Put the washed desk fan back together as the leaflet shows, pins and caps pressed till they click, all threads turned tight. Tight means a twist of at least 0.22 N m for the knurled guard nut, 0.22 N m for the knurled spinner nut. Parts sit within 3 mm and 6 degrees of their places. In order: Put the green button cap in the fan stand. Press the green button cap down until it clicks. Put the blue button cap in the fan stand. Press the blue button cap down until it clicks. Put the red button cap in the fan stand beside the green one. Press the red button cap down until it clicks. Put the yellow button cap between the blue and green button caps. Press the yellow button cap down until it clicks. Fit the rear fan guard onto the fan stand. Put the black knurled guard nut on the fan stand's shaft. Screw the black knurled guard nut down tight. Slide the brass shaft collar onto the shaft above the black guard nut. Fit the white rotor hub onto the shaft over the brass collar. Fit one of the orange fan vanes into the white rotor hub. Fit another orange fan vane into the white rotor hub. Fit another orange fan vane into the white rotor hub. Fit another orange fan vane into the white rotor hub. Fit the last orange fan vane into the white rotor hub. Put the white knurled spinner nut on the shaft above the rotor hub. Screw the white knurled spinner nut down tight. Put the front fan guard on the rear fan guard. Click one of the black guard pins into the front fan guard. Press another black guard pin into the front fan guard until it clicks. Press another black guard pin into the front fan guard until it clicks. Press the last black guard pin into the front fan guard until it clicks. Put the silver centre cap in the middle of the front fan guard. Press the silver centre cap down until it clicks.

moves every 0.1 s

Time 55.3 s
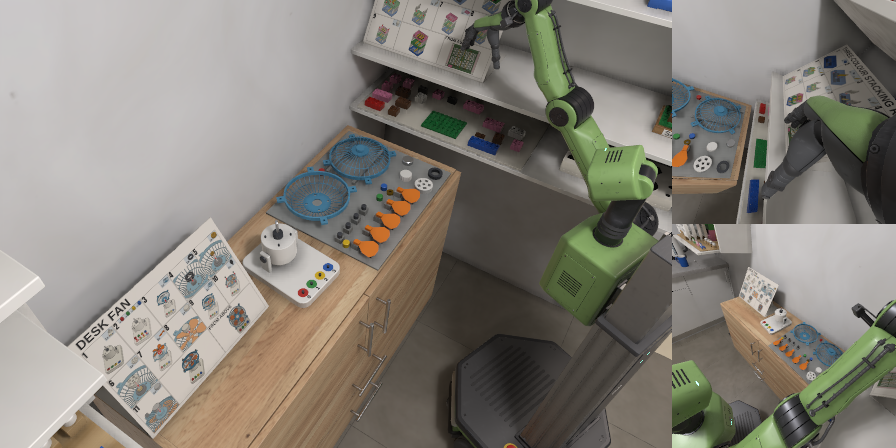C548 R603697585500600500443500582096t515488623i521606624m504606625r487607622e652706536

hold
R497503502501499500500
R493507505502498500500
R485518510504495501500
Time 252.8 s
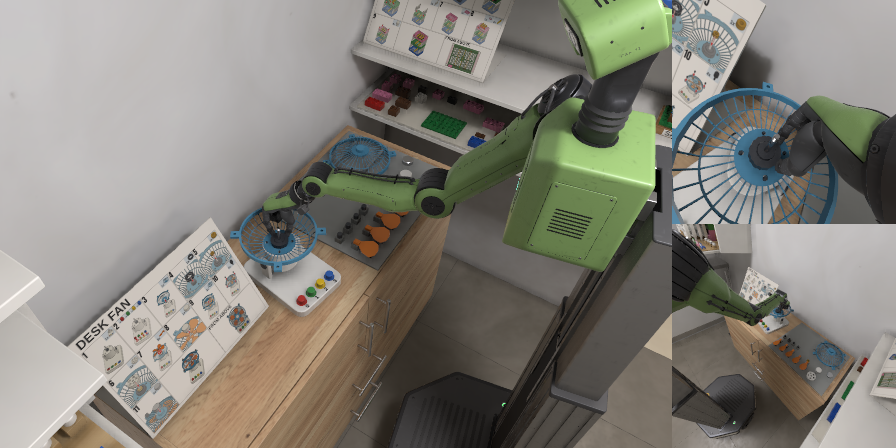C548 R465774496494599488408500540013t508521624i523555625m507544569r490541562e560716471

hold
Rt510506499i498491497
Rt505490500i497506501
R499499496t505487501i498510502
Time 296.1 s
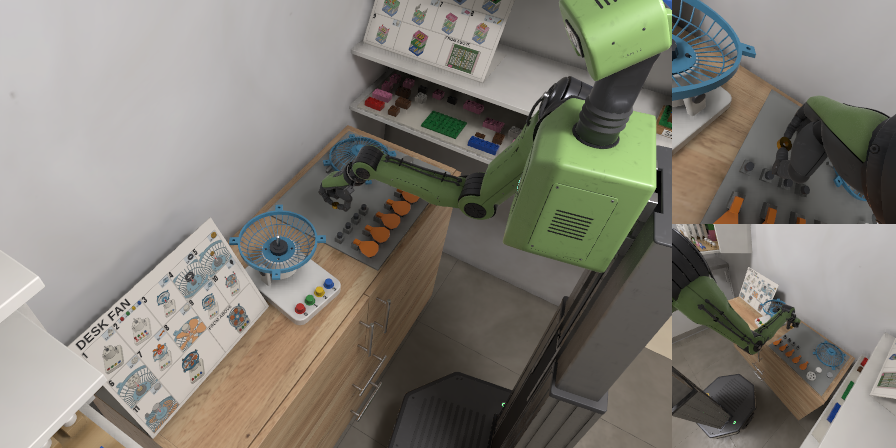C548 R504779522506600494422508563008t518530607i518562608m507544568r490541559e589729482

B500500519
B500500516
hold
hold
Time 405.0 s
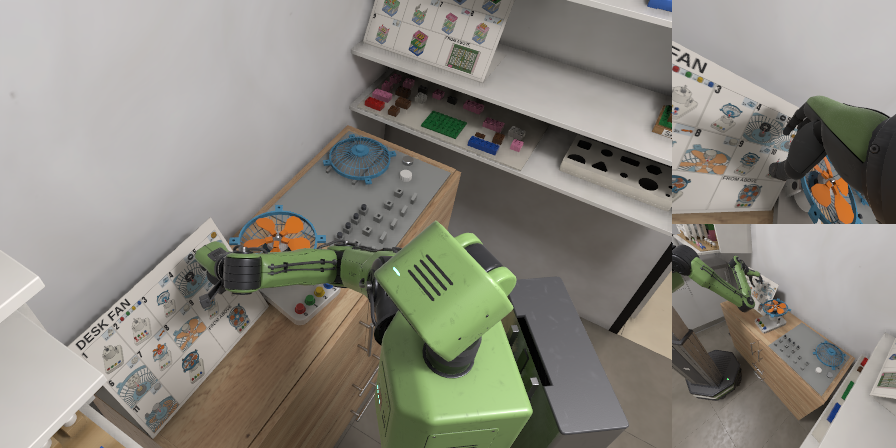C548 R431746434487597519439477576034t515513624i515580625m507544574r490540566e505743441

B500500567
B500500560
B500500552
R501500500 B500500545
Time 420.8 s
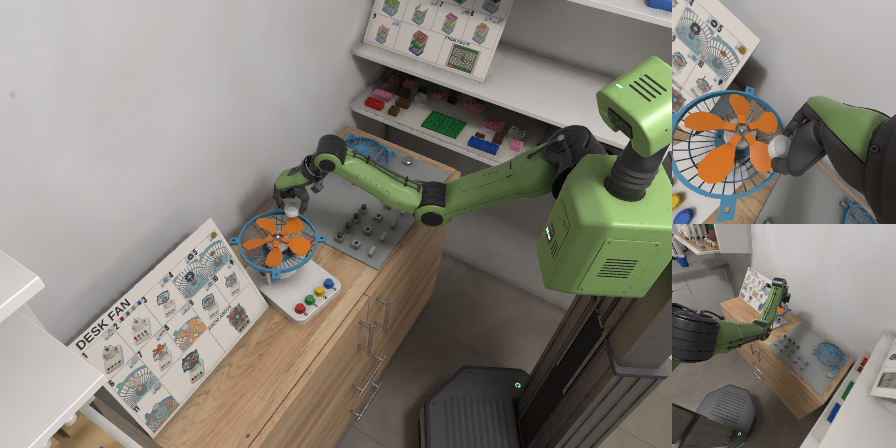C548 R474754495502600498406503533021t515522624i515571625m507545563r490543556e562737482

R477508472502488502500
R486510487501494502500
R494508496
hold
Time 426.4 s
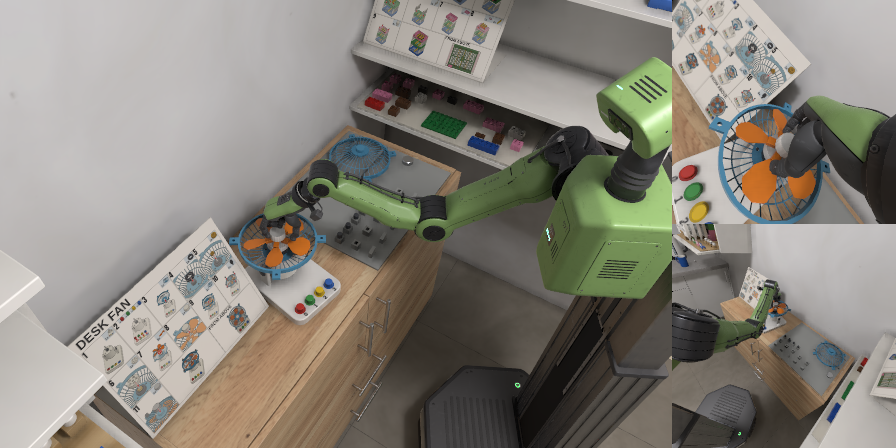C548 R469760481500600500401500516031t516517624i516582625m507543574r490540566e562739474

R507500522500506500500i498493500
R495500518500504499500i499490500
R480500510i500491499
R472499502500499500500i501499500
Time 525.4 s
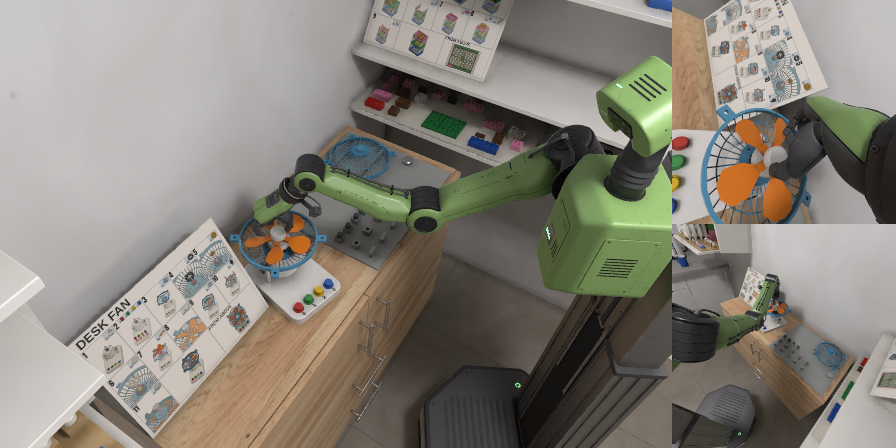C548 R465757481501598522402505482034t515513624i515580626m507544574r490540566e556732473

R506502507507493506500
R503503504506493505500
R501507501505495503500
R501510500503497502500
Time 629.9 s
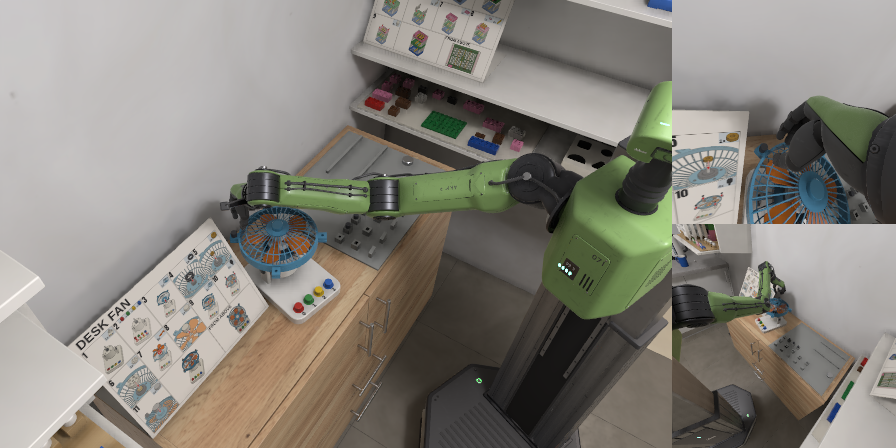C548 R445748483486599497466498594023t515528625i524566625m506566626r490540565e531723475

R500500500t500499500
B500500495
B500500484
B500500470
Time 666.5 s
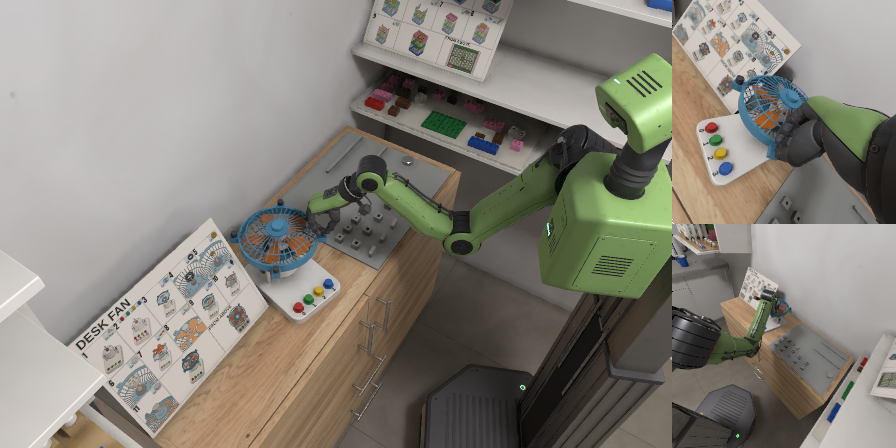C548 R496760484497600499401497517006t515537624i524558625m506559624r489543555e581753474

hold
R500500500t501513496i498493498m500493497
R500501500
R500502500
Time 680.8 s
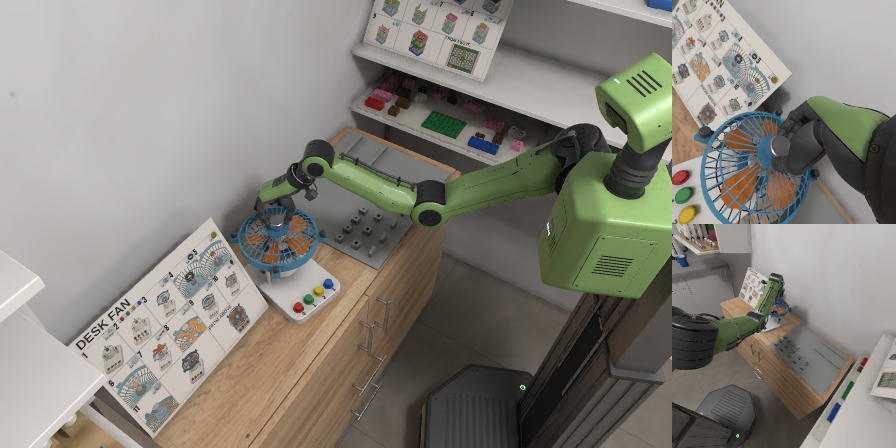C548 R467751485500600497401500515030t515523624i524569626m507568625r490543556e559729476

R500505500
R500505500
R501505500
R501504500
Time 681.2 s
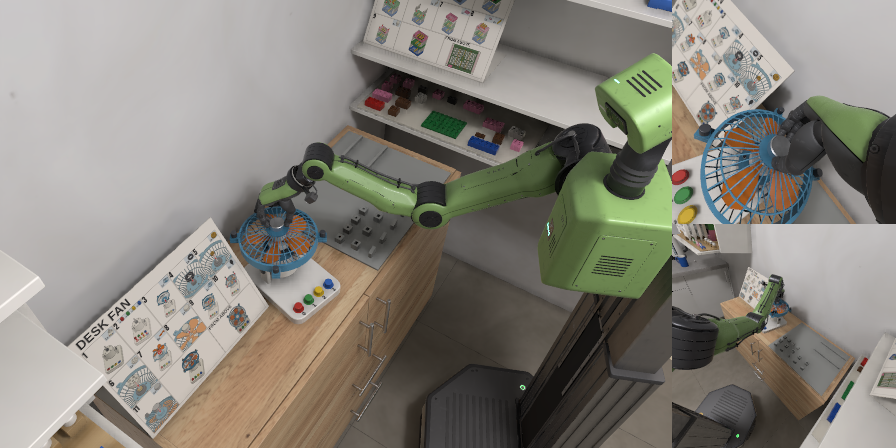C548 R467753485500600497401500515030t515523624i524569626m507568625r490543556e559730476

R500502500
hold
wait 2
R500500500t501511498i499494499m500496499
Rt500501500i500499500m500499500
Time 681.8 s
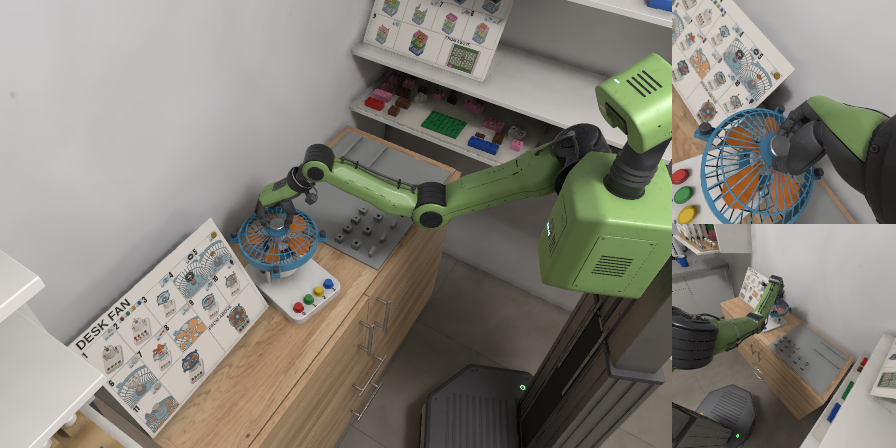C548 R467754485500600497401500515030t515523624i524569626m507568625r490543556e559730476

Rt500498500i500501500m500501500
Rt500497500i500503500m500503500
Rt500497500i500504500m500504500
Rt500495500i500507500m500507500r500499502
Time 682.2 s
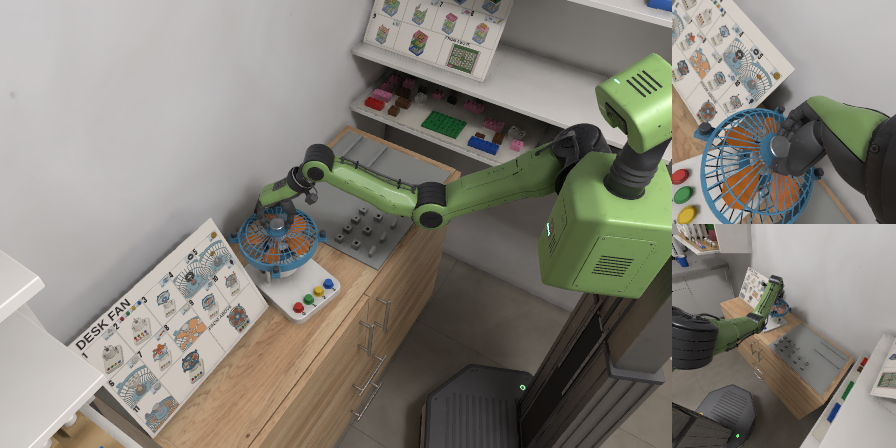C548 R467754485500600497401500515037t515520624i524572626m507571625r490543556e559730476

Rt500496500r500499505
Rr500499506
Rr500499506
Rr500499505
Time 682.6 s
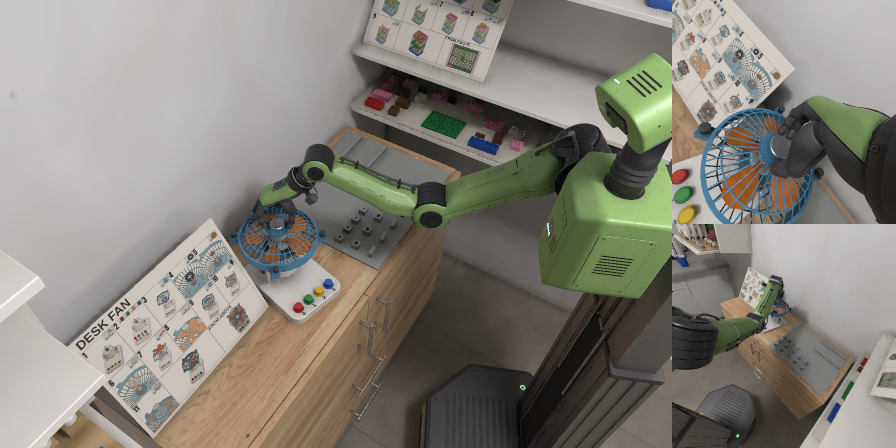C548 R467754485500600497401500515046t515516624i524577626m507577625r490541561e559730476

Rr500499504
hold
R500497500
R500491500
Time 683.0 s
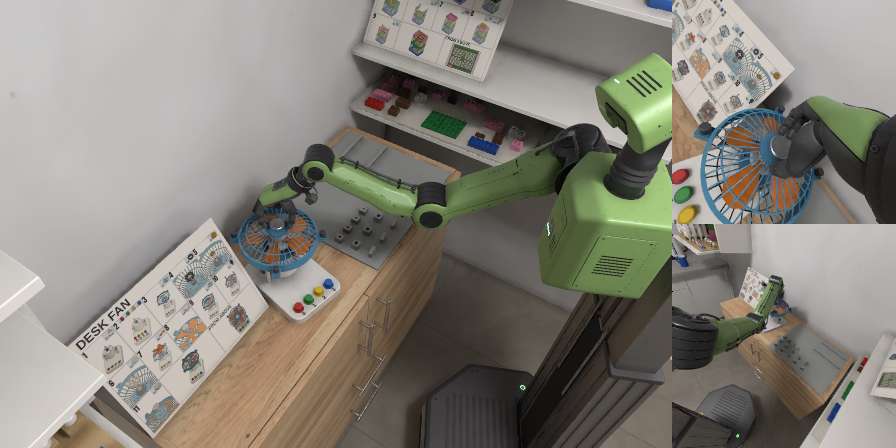C548 R467754485500600497401500515046t515516624i524578626m507577625r490540566e559730476

R502488500
R507491500
R513495500501499500500
R519497500
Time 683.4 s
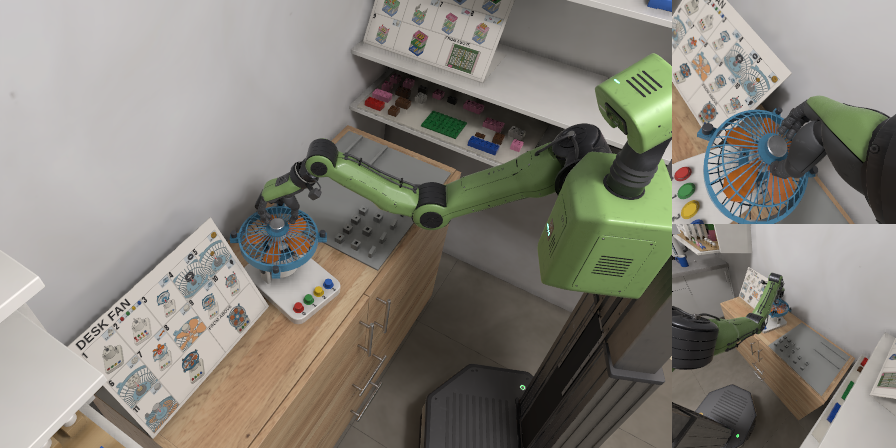C548 R470750485500600498401500515046t515516624i524578626m507577625r490540566e560731476

R517499500501499500500
R511502500501498499500
R504504500
R501504500
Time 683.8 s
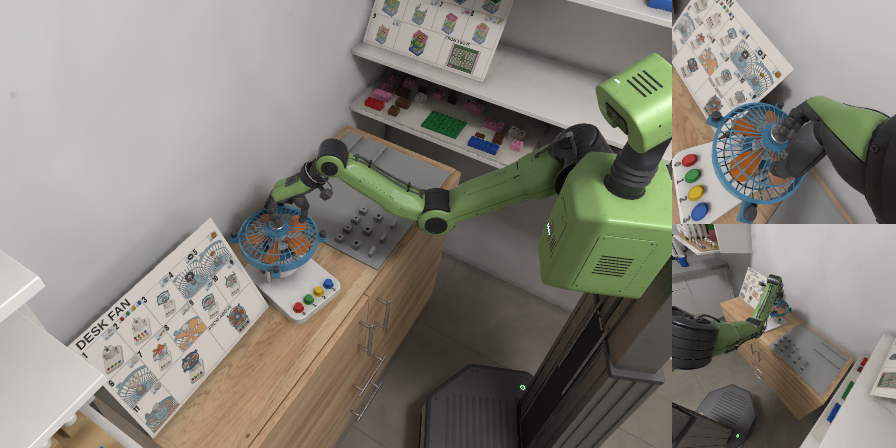C548 R475750485500600500401500513046t515516624i524578626m507577625r490540566e563735475

R500505500500500500500
R501507500
R501509500
R501511501m499501500
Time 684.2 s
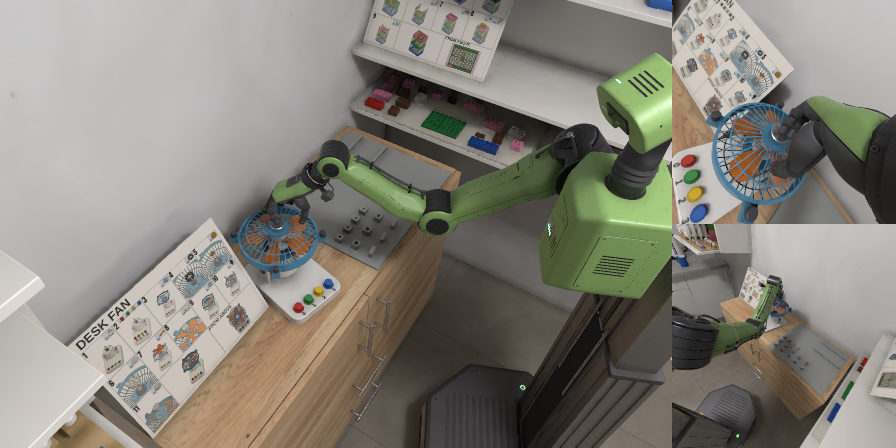C548 R475751485498600500401498513046t515516624i524578626m507577625r490540566e564736475

R500513501
R501516501i500499500
R501517501m500501501
hold
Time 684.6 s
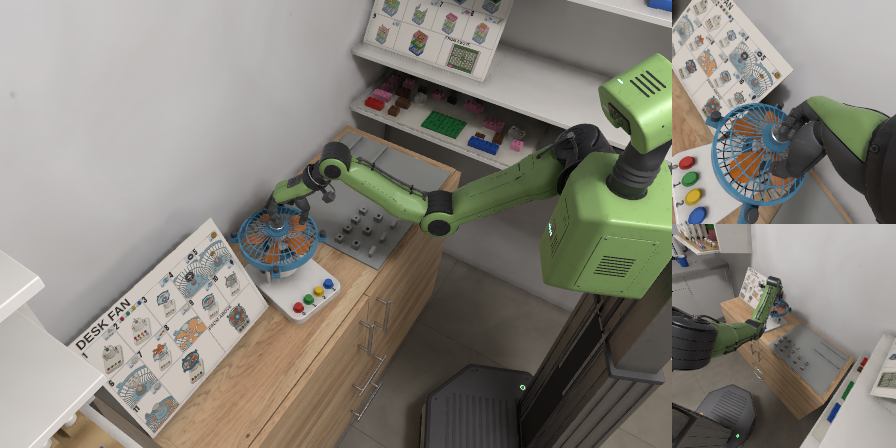C548 R475751485496600500401496513046t515516624i524578625m506577625r490540566e564737475

hold
R501518501
R501520501
hold
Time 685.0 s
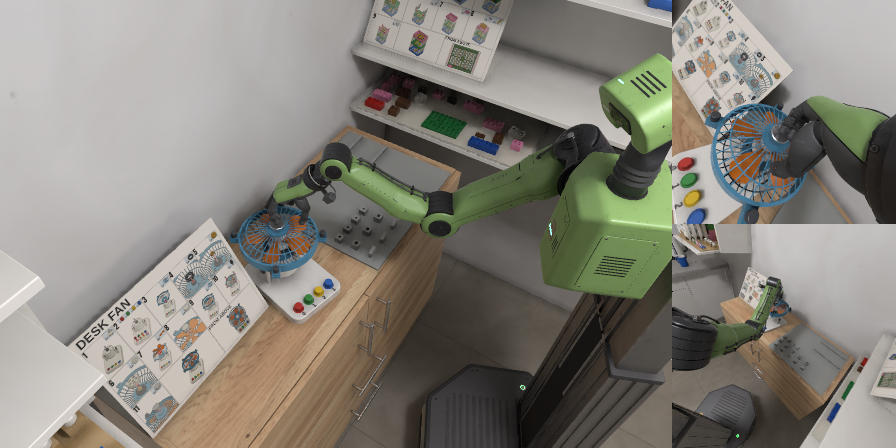C548 R475751485495600500401495513046t515516624i524577625m506576625r490540566e565737475

Rm500502502
hold
Ri500500501m501503502
hold
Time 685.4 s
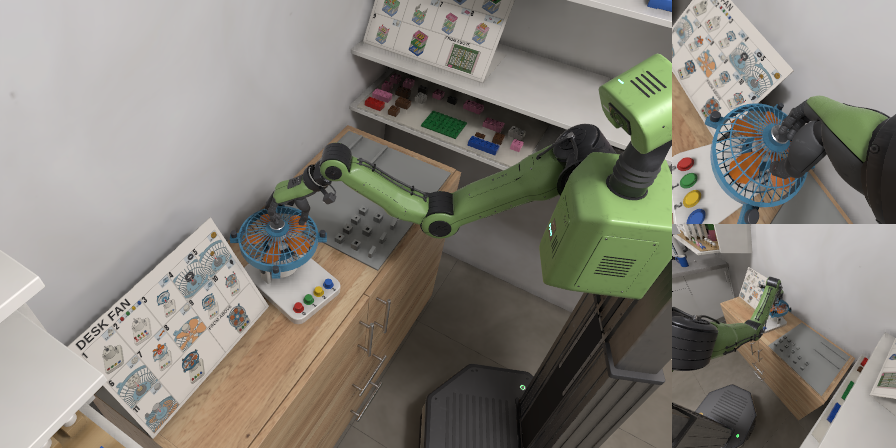C548 R475751485495600500401495513046t515516624i524577625m506576625r490540566e565738475

R501518501t500496500i500505501m501508502
R501514501t500488500i500515500m500519501
R500508501t500480500i499526499m500530500
R498503501t501476499i499533496m500541497
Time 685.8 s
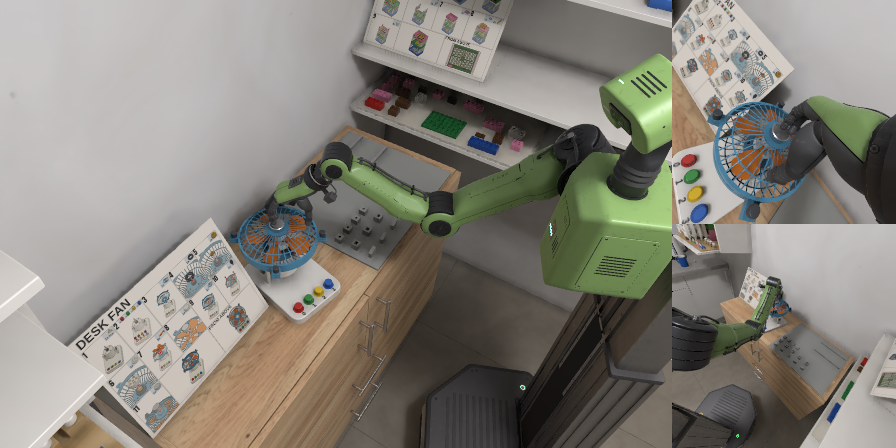C548 R476751485497600500401497513079t514501625i523596626m506593625r490540566e564737475

R497498501i499525495m500538495
R498489501i500506498m500516497
R502480500i501496502m500493502
R511474498m500486504
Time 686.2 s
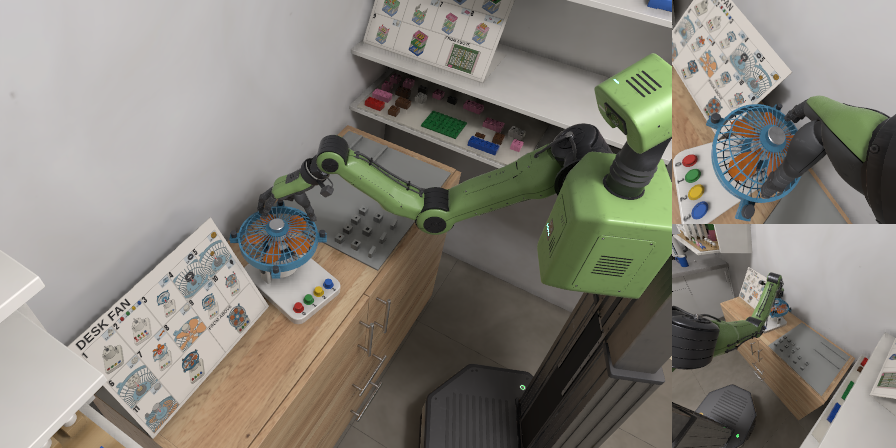C548 R476746485500600500401500513096t515488623i524608623m506615624r490540566e562735476

R519471498m500489503
R530470496i500498501
R541470495500500500500m500498500
R547468494500500501500
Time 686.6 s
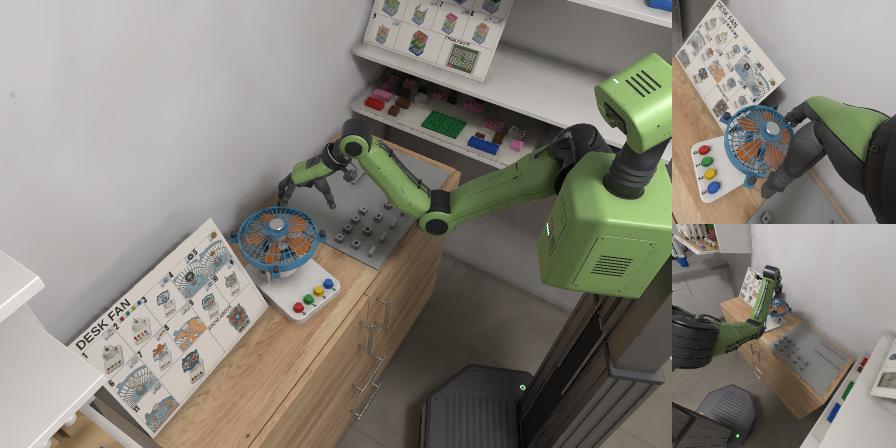C548 R490733484499600500401499513096t516488623i524606624m506607626r490540566e564737475

R549469494501500504500
R546471494501501510500
R541476495502501515500
R533482496502501514500
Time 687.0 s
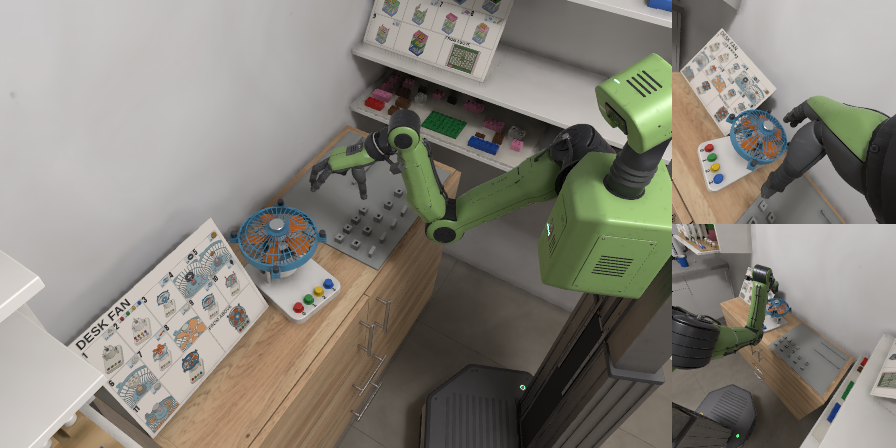C548 R507722481482598502403482514096t516488623i524606624m506607625r490540566e569743475

R525487497501501511500
R513493498501500506500
hold
R499500500500500500500
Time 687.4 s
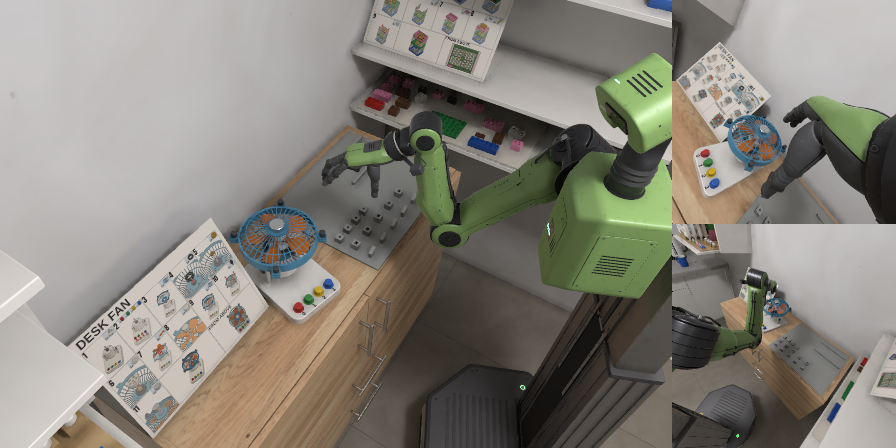C548 R512719481474597504404474514096t516488623i524606624m506607625r490540566e572746474

hold
R500500500
hold
hold
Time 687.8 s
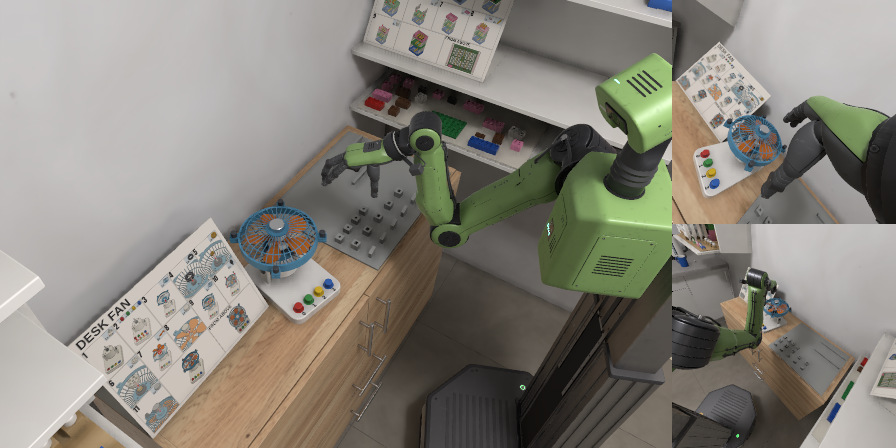C548 R512719481474597503404474514096t516488623i524606624m506607625r490540566e572746474

hold
hold
hold
hold
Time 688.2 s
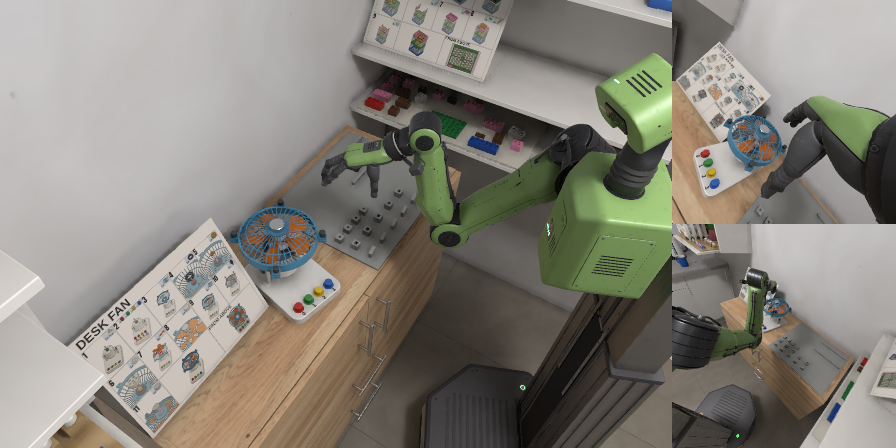C548 R512719481474597503404474514096t516488623i524606624m506607625r490540566e572746474

done
